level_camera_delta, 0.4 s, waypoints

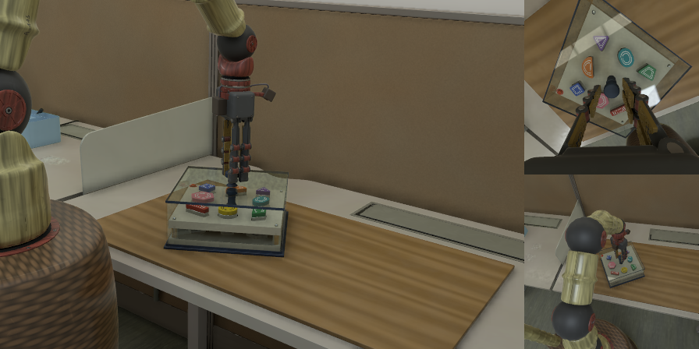R -49 411 1294, -1 100 -1, 49 0 -87, 43. Base. Camera 564, 1 31 95, 100 -4 0

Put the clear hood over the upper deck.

R500476500500501501540 B500500500
